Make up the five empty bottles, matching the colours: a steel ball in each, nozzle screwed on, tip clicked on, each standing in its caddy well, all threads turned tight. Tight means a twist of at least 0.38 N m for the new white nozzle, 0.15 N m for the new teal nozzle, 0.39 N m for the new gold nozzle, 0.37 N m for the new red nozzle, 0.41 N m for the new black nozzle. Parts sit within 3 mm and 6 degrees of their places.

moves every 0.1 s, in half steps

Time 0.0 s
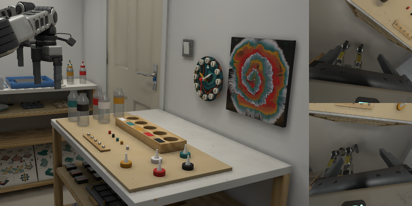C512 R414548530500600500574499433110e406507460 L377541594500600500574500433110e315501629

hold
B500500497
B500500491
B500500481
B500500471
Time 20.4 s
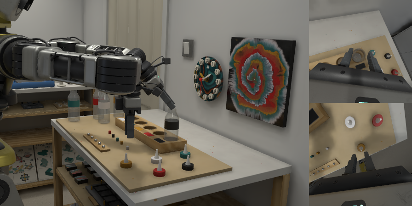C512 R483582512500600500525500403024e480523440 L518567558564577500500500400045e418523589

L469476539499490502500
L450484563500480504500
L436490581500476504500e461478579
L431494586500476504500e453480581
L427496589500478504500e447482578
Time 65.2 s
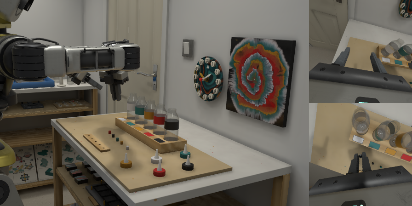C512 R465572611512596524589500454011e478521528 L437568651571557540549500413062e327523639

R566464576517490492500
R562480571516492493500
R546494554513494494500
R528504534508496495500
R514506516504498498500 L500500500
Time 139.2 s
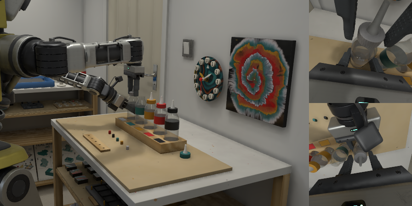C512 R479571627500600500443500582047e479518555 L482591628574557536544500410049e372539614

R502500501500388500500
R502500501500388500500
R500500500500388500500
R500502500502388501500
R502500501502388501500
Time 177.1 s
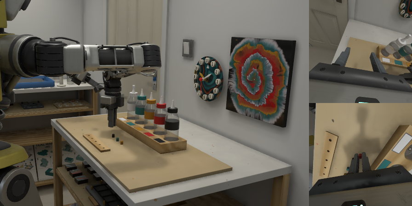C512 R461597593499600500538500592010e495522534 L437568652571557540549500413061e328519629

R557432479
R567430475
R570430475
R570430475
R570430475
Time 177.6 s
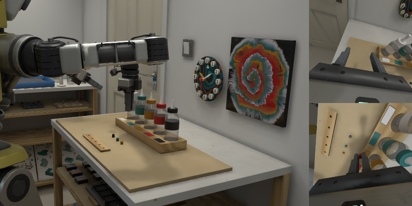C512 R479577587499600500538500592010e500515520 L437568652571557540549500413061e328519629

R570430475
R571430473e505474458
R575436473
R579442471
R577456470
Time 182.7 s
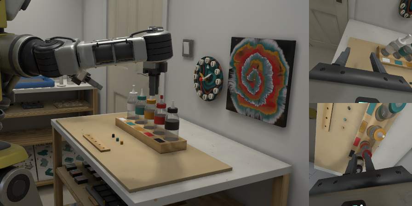C512 R499561572500600500538500592022e502511501 L437568652571557540550500413061e328519629

R431572479
R431580479
R433584480
R434584481
R439584481e501518510
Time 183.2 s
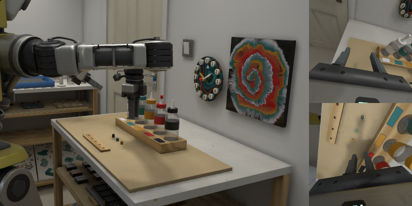C512 R481583566500600499538500592022e503517499 L437568652571557540550500413061e328519629

R445582483e502518513
R451576484e501522517
R464556490e501516514
R478534494
R492516498
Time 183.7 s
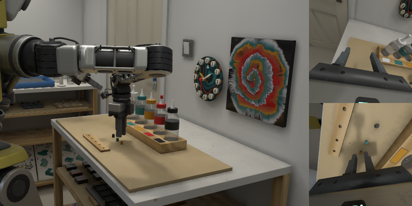C512 R471599564500600500538500592022e503521503 L437568652571557540550500413061e328519629

hold
R500500500
hold
R502500501
R504512500
R507526500
R506532501
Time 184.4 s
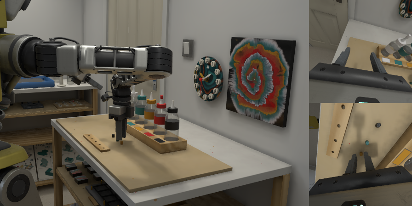C512 R472602563500600500538500592022e503523503 L437568652571557540550500413061e328519629

R504530500
R500518500
hold
R500500500
R500500500500500500478
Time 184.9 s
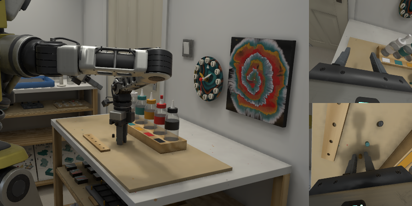C512 R473606564500600500538500592022e503524504 L437568652571557540550500413061e328519629

hold
hold
hold
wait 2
R500488500
R502474501
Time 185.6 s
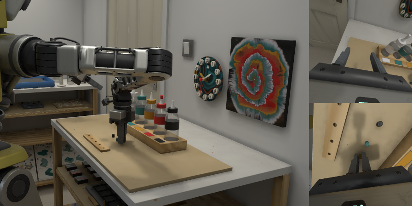C512 R473604564500600500538500592010e503524504 L437568652571557540550500413061e328519629

R507456507
R514442516
R524426526
R532416536e500466504
R534412540
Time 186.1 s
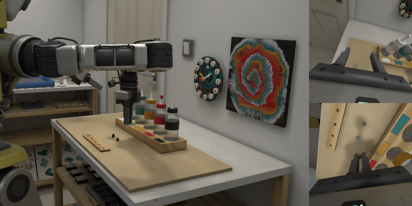C512 R479585570500600500538500592010e503518503 L437568652571557540550500413061e328519629

R536412541
R536412541
R538412542
R542418547
R546428552
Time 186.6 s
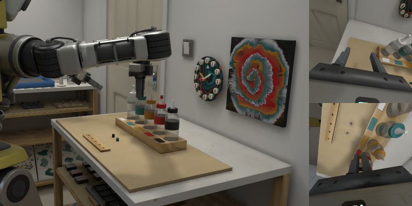C512 R489562582499600499538501592010e501511510 L437568652571557540550500413061e328519629

R549450554
R549470554
R538490542
R525500527e493492519
R513504513
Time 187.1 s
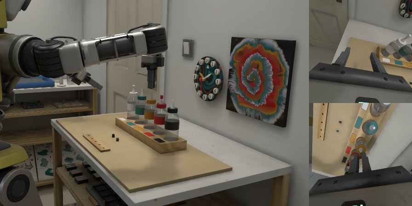C512 R499557592500600499538501592010e499507520 L437568652571557540550500413061e328519629

hold
hold
hold
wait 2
R498504499
R498510499
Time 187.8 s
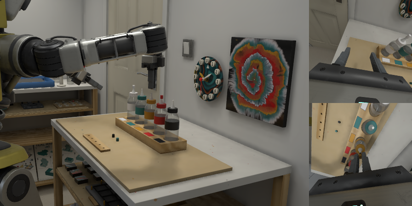C512 R499557592500600500538500592010e498507521 L437568652571557540550500413061e328519629

R498516499
R498518499
R500522500502500501500
R500526500
R500528500
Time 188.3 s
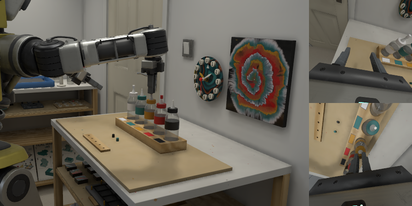C512 R499563592500600500538500592010e499509520 L437568652571557540550500413061e328519629

R500526500
R501526498
hold
hold
hold
R501516498
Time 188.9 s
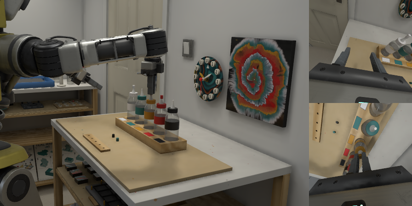C512 R499563593500600501538499592010e499510520 L437568651571557540550500413061e328519629

R501506498
R501496498
R501488498
R500488500
hold
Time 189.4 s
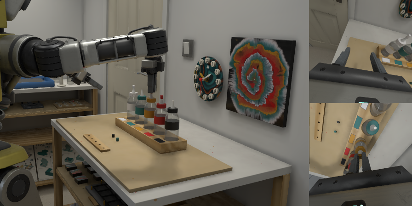C512 R499561592500600500538500592010e499509520 L437568652571557540550500413061e328519629

hold
hold
R500504500
R500510500
R500510500
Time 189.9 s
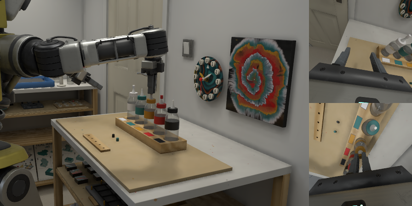C512 R499563592500600500538500592010e499509520 L437568652571557540550500413061e328519629

R500504500500500500512
hold
hold
hold
R500488500
R500474500
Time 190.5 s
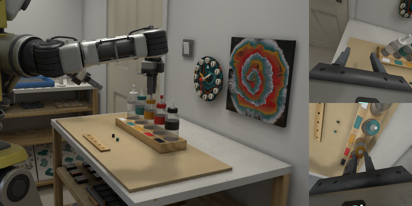C512 R499562592500600500538500592022e499509520 L437568652571557540550500413061e328519629

R493464496
R483468490
R468498480
R455532470
R446560465
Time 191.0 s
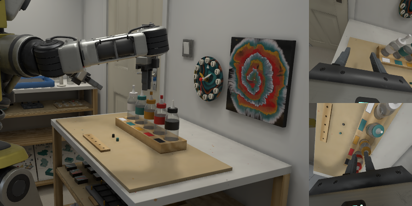C512 R493559588500600500538500592022e500508517 L437568652571557540550500413061e328519629

R440574463
R440582463
R442584464e505522489
R445584464e504518490
R446584465e503526495
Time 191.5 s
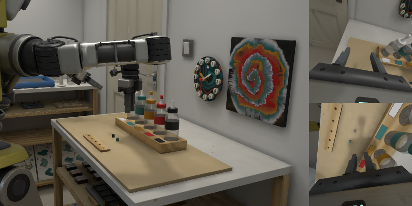C512 R477581579500600500538500592022e502515512 L437568652571557540549500413061e328519629

R451584470e501532506
R459576475
R469556481
R481534488
R491514495
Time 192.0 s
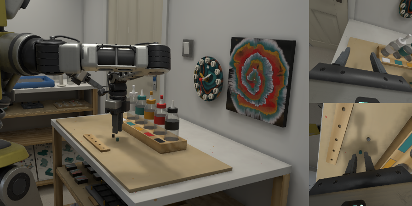C512 R467598573500600500538500592022e502521513 L437568652571557540550499413061e328519629

hold
hold
hold
R504514500
R508528502
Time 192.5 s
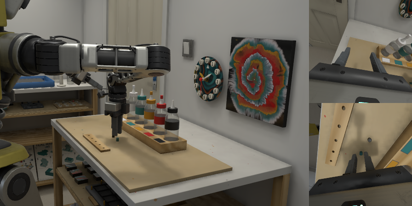C512 R467601572500600500538500592022e502522513 L437568652571557540550500413061e328519629

R506534501
R503532499
R500520500
R500506500
hold
R502498501500502500478
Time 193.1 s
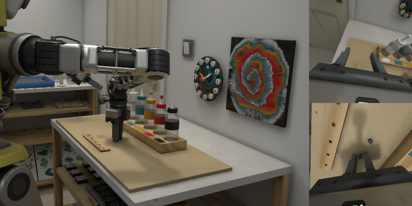C512 R468606572499600500538500592022e501525514 L437568652571557540550500413061e328519629

hold
R500500500
hold
hold
hold
R500488500
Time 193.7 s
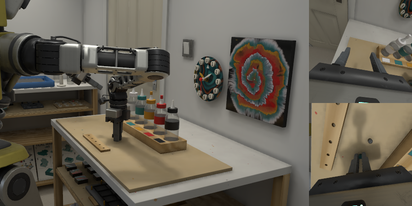C512 R468606572499600500539500592010e501525514 L437568652571557540550500413061e328519629

R502472501
R506454509
R511442521
R520428536
R526418546e496460518
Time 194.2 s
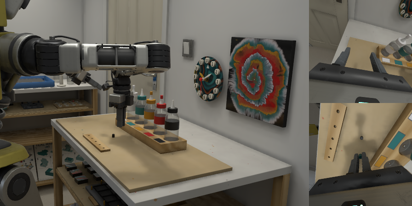C512 R471590578499600500539500592010e502520514 L437568652571557540550500413061e328519629

R530412551e492462528
R530412554e490466531
R530414554
R532414555
R534418559
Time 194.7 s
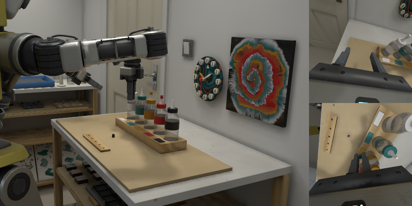C512 R480567593499600500539500592010e499511522 L437568652571557540550500413061e328519629

R536428564
R538450568
R539470566
R531488552
R521500534
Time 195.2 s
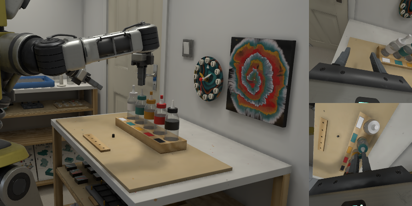C512 R489557609499600500539501592010e492507536 L437568652571557540550500413061e328519629

R511504516501500498500
hold
hold
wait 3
R497504501
R497506501
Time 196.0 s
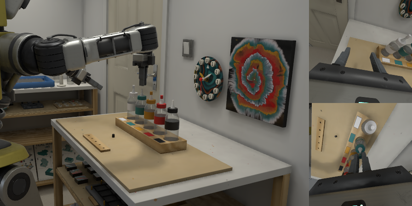C512 R490557610500600500539500592010e491507538 L437568652571557540550500413061e328519629

R497508501
R497508501
R498512499
R500516500
R502522501
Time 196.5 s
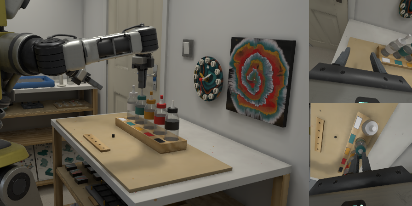C512 R489560610500600500539500592010e492508538 L437568652571557540550500413061e328519629

R500526500
R500526500
R500526500
R501526498
hold
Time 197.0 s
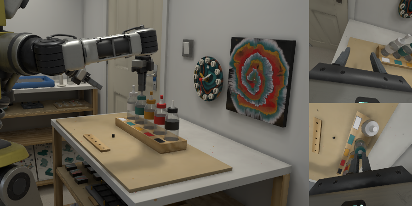C512 R489563610500600501539499592010e492510538 L437568651571557540550500413061e328518629

hold
R501526498
hold
R501518498
R501508498
R501498498
R500490500
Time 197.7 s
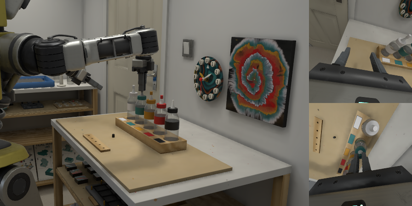C512 R489563610500600500539500592010e492510538 L437568652571557540550500413061e328519629

R500488500
hold
hold
hold
R500506500
R500512500
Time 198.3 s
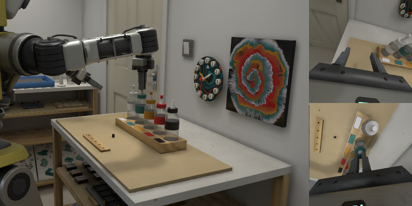C512 R489562610500600500539500592010e492509538 L437568652571557540550500413061e328518629

R500510500
R500504500500500500512
hold
hold
hold
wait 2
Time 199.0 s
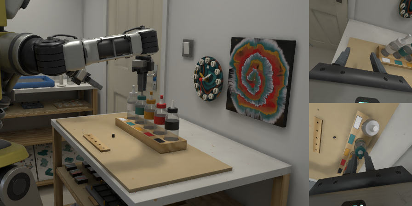C512 R489563610500600500539500592022e492510538 L437568652571557540550500413061e328519629

R500486500
R498472499
R493464493
R483468485
R468496471
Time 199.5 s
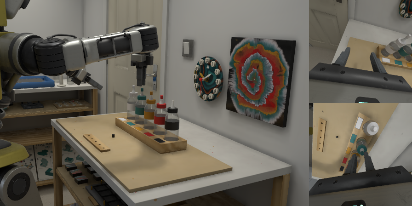C512 R487557608500600500539500592022e492507536 L437568652571557540550500413061e328519629

R455530458e518504467
R449558450e520512463
R445570448
R444576447
R444578447
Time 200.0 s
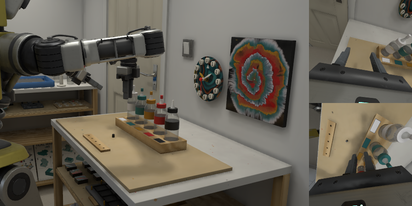C512 R474571595500600500539500592022e497511528 L437568652571557540549500413061e328519629

R446580450
R453584455
R461586464
R472582473
R485562486
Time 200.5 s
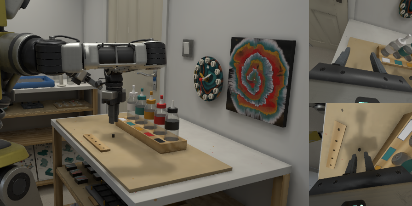C512 R462594585500600500539500592022e499520525 L437568652571557540550500413061e328519629

R494540494e496510510
R498518499e498500508
Re499498502
hold
hold
